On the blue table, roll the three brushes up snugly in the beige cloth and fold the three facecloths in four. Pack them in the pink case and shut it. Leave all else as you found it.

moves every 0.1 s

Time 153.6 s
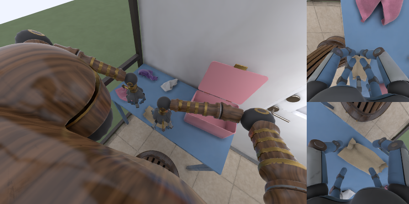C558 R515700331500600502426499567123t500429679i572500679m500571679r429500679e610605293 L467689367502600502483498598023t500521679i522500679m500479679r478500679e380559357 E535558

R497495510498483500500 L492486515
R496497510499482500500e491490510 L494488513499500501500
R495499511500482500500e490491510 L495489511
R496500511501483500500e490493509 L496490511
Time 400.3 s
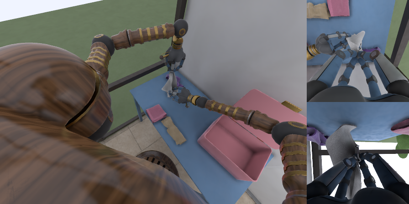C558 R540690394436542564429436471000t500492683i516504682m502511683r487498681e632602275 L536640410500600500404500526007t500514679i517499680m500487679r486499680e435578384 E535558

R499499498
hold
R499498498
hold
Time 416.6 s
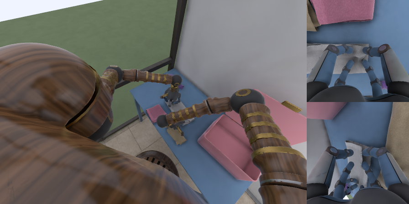C558 R557707335563571532423550540045t500468679i532500679m500532678r468500679e593590306 L540711383500600500405500531048t500534679i534500679m500466679r467500679e439614371 E535558

R483474485499500502500e498489504 L501473497
R488474482498500504500 L501475497500497500500
R495474480497500507500 L504479496500493500500
R501475477495501509500 L506484493500489501500e507500501
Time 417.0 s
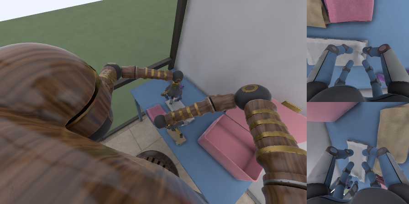C558 R552696328558576530420546539045t500468679i532500679m500532678r468500679e598584307 L541701382501600500403501525048t500534679i534500679m500466679r467500679e439611373 E535558

R505475476494501510500 L508488491500486501500e508502500
R504475475494500511500 L508489491500485500500
R503474475495500511500 L508490491500485500500
R503475475495501510500 L508490491500485500500
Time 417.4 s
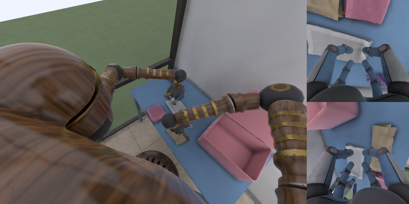C558 R552686318545586524413535535045t500468679i532500679m500532678r468500679e613576300 L544697379500600500400500503048t500534679i534500679m500466679r467500679e441613372 E535558

R506477475494501510500e534484480 L508490491500484500500
R509480474494500510500 L508490491500484500500
R513482473495500509500 L508489491500485500500
R515484472495500509500 L508490490500485500500
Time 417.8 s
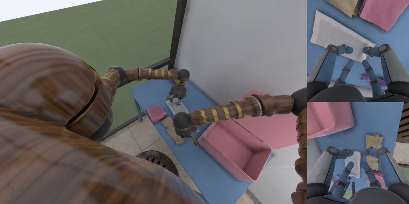C558 R556677306532593516409525533045t500468679i532500679m500532678r468500679e628569290 L547692376500600500402500478048t500534679i534500679m500466679r467500679e443616371 E535558

R515484472495500509500 L509493488500485500500e511506497
R515484472495501509500 L510497486500485500500
R516485473495501509500e535485460 L510500484501484500500
R516485473495500509500e534483457 L510502483500484500500
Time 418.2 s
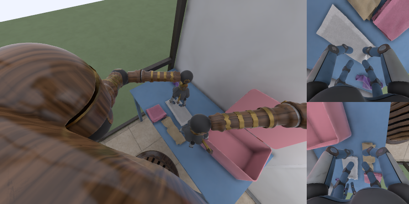C558 R562671295518598510406514532045t500468679i532500679m500532678r468500679e644563274 L551691370500600500410500456048t500534679i534500679m500466679r467500679e447620369 E535558

R515484472495500509500e532484455 L511503482500485500500
R515484472495500509500e529484451 L511503482500485500500
R515485473495500509500e526483450 L510503482500485500500
R514487476495500509500e521483452 L510503482500485500500
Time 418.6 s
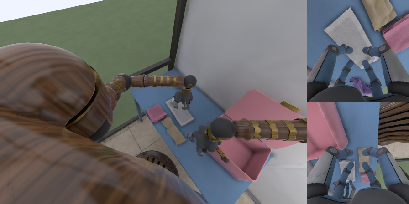C558 R567666284506600503405505532045t500468679i532500679m500532678r468500679e656555253 L556694364500600500422500438048t500534679i534500679m500466679r467500679e452627365 E535558

R509492486e512492470 L511503482500484500500
Re504498491 L511502483501484500500
R499499500499500500500 L510504482500485500500
L509503483500485500500
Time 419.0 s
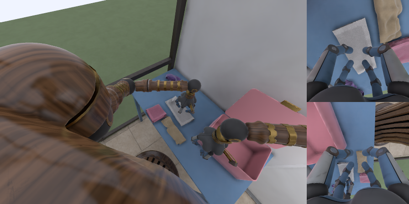C558 R570663279500600500405500531045t500468679i532500679m500532678r468500679e659551246 L561696356500600500441500419048t500534679i534500679m500466679r467500679e457632361 E535558

L510502483500485500500
L510503482500485500500
L510503482501484500500
L509503484501485499500e511509489
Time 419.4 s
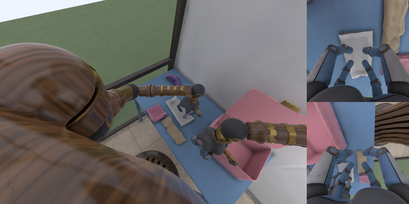C558 R570663279500600500405500531045t500468679i532500679m500532678r468500679e659551246 L566697348499600500463500407048t500534679i534500679m500466679r467500679e463638355 E535558

L505501490500492499500e507504495
L501499496500498500500
hold
hold
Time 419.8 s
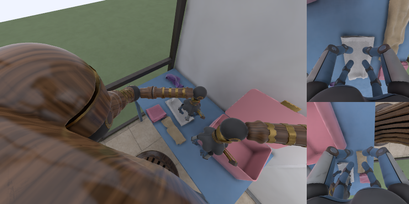C558 R570663279500600500405500531045t500468679i532500679m500532678r468500679e659551246 L567698346500600500470500405048t500534679i534500679m500466679r467500679e464639354 E535558

hold
hold
L501507497
L503515494
L503518492
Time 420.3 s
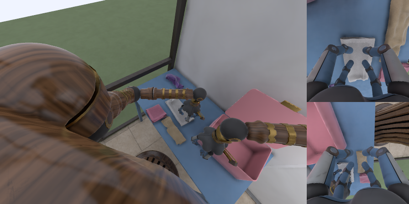C558 R570663279500600500405500531045t500468679i532500679m500532678r468500679e659551246 L568702345499600500470500405048t500534679i534500679m500466679r467500679e465640353 E535558

L503518492
L503518493
L503517494
L501518496e502504495
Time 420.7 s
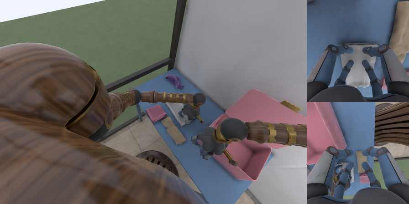C558 R570663279500600500405500531045t500468679i532500679m500532678r468500679e659551246 L570710342499600500469500405048t500534679i534500679m500466679r467500679e466643350 E535558

L500517498e500503496
L499510500e500502497
Le500501499
hold
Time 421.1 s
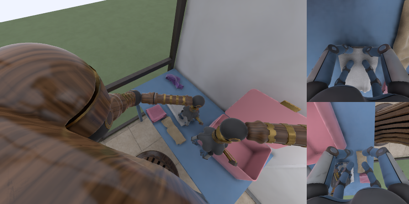C558 R570663279500600500405500531045t500468679i532500679m500532678r468500679e659552247 L570715342500600500469500405048t500533679i534500678m500466679r467500679e466644349 E535558

Li500500501
Lt500498500i498500501m501502500r503500500
Lt500495500i496500500m501504500r505500500
L498502500i495500500
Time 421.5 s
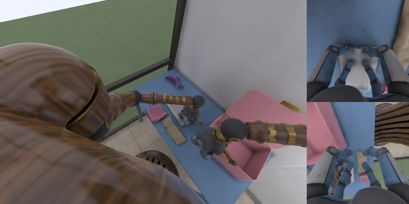C558 R570663280500600500405500531045t500468679i532500679m500532678r468500679e659552246 L570715342500600500469500405042t500530679i531500679m500469678r469500679e466644349 E535558

Lt500496500i495500500m500504500r505500500
L498501501t500496500i495500500m500504500r505500500
Lt500496500i495500500m500504500r505500500
L498502501t500496500i495499500m500504500r505500500
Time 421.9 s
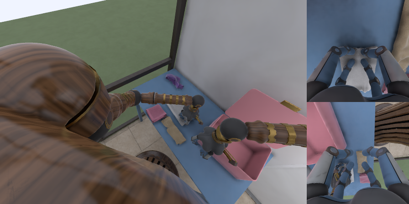C558 R570663280500600500405500531045t500468679i532500679m500532678r468500679e659551246 L570715342500600500469500405034t500526679i526501679m500472679r474500679e466644349 E535558

Lt500496500i495499500m500504500r505500500
L498502501t500496500i494499500m500504500r505500500
L498502501t500495500i494499500m500505500r506500500
L498502501t500495500i494499499m500505500r506500499
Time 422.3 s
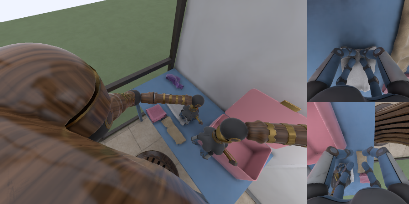C558 R570663280500600500405500531045t500468679i532500679m500532678r468500679e659551247 L570715343500600500469500405025t500521679i521500679m500476679r480500680e466644349 E535558

Lt500495500i494499499m500505500r506500499
L498502501t500495500i494500500m500505500r506500500
Lt500500499i494500500m500506500r506500500
L498503501i499500499m499506499r507500499
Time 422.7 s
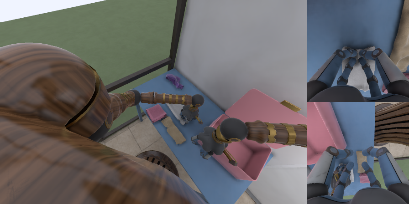C558 R570663280500600500405500531045t500468679i532500679m500532678r468500679e659551247 L570715343500600500470500405020t500519679i517500680m501480680r484501680e466644350 E535558

L497503501t500500499m499507499r503499498
Lt500498499i496500498m499503498r504499498
L498503500t500495498i490500496m499507496r508499496
Lt500492497i486499494m499511494r513499494
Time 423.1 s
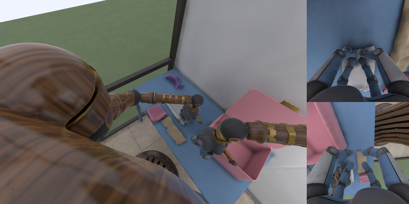C558 R570663280500600500405500531045t500468679i532500679m500532678r468500679e659551247 L569715343500600500470500405017t500519679i517500679m501483679r485501680e465644349 E535558

L498502500t500492496i486500493m499512494r514499493
hold
Lt500493496
hold
L498501500499500500500
L497494502495500497500
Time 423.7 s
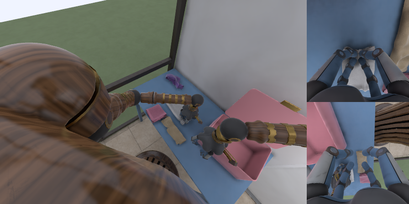C558 R570663280500600500405500531045t500468679i532500679m500532678r468500679e659551246 L569715344500600499470500405015t500518678i516500679m501484679r486501679e465644349 E535558

L496487504490500494500
L495483506487500493500
R498498499 L495481507487500494500
L495481508487500494500e487499501
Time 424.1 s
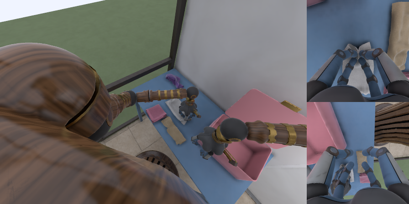C558 R570663279500600500405500531045t500468679i532500679m500532678r468500679e659551246 L568710345508599485469488406015t500518678i516501679m501484679r486501679e458645348 E535558

L495483509487500493500e487499501
L494484511487500493500
L493485511487500493500
L492486511487500494500
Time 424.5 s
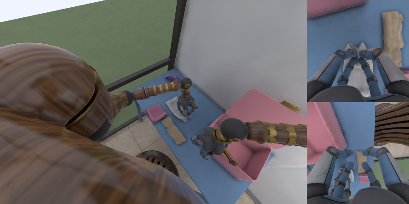C558 R570663279500600500405500531045t500468679i532500679m500532678r468500679e659551246 L566702349519591464467471410014t500518678i516501679m501484678r487501679e452645348 E535558

R499499499 L492488512488500494500
L492489513488500493500
L492490514487500493500
L492491515487500494500
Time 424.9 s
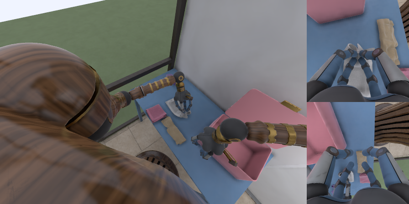C558 R570663279500600500405500531045t500468679i532500679m500532678r468500679e659551246 L563697355528580447463458417014t500518678i516501679m501484678r487501679e449645347 E535558

L492493514487500494500
L491495514488500493500
L491496514488500493500
L491498514488500494500
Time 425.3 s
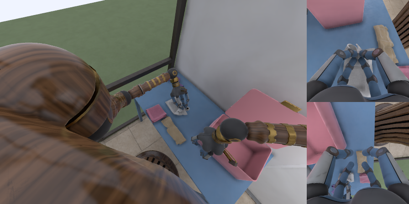C558 R570663279500600500405500531045t500468679i532500679m500532678r468500679e659551246 L560694361535566433458447426014t500518678i516501679m501484678r487501679e450645348 E535558

L492499514487500494500e510493509
L492501514487500494500e512492510
L492502514488500494500e515492509
L493504512488500494500
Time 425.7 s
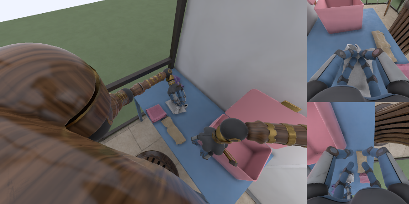C558 R570663279500600500405500531045t500468679i532500679m500532678r468500679e659551246 L557695367540547422453437438014t500518678i515501679m501484678r487501679e454642351 E535558

L493505511489500494500
L493506510491500495500
L494506510493500496500
L495506508496500498500
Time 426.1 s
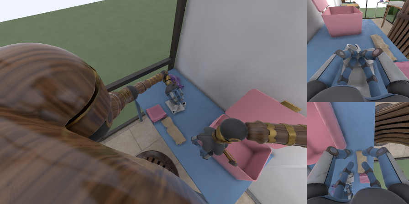C558 R570663279500600500405500531045t500468679i532500679m500532678r468500679e659551246 L554697372543532416447433448014t500518678i515501679m501484678r487501679e462639354 E535558

L495507506
L496507506
L497508504
L497509503
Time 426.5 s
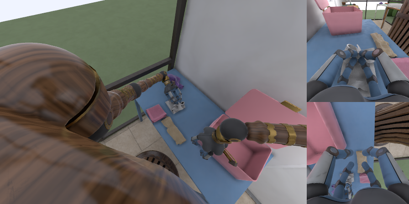C558 R570663279500600500405500531045t500468679i532500679m500532678r468500679e659551246 L553702376543530415447432449014t500518678i515501679m501484678r487501679e467636357 E535558

L497508502
L498503500
hold
hold
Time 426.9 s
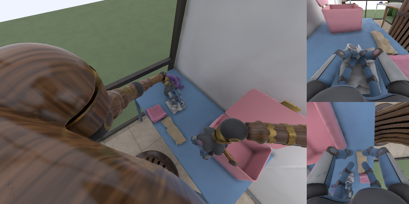C558 R570663279500600500405500531045t500468679i532500679m500532678r468500679e659551246 L552704376543531415447432449014t500518678i515501679m501484678r487501679e470635357 E535558

hold
L499498498
hold
hold
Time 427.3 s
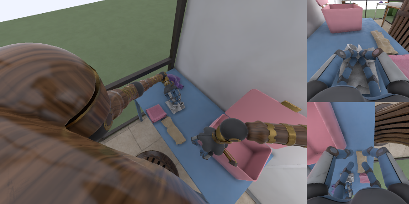C558 R570663279500600500405500531045t500468679i532500679m500532678r468500679e659552246 L552704377543531415447433448014t500518678i515501679m501484678r487501679e470634358 E535558

L498497501
L496497503
L495497504
L496497504
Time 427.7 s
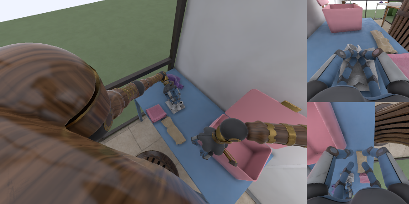C558 R570663279500600500405500531045t500468679i532500679m500532678r468500679e659552246 L551705378543531415447432448014t500518678i515501679m501484678r487501679e472633359 E535558

hold
hold
hold
hold
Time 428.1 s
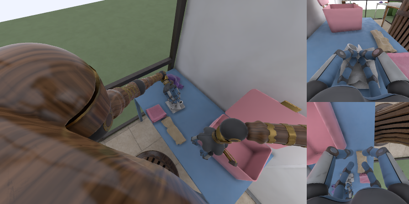C558 R570663279500600500405500531045t500468679i532500679m500532678r468500679e659552246 L551704379543531415447433448014t500518678i515501679m501484678r487501679e473632359 E535558

L498497497
L497497496
hold
hold
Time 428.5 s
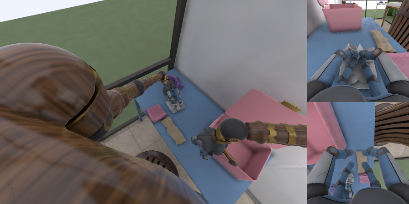C558 R570663279500600500405500531045t500468679i532500679m500532678r468500679e659552246 L550704379543531415447433448014t500518678i515501679m501484678r487501679e472633359 E535558

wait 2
L499496498
L498496499t500497498i494499496m499504497r505499496
Lt500505499i505499498m499494499r493499498
L498497499t500511501i513499500m499487501r485499500
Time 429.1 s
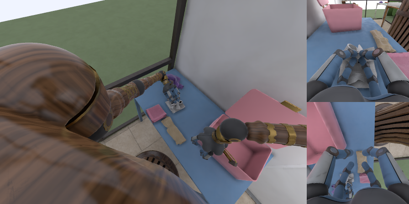C558 R570663279500600500405500531045t500468679i532500679m500532678r468500679e659552246 L550704379543531415447433448016t500519678i516501679m501484678r486501679e472632359 E535558

Lt500511501i514499501m499486501r484499501
L498497499
L498497499t500502500m500496500r495500500
Li501500500r499500500
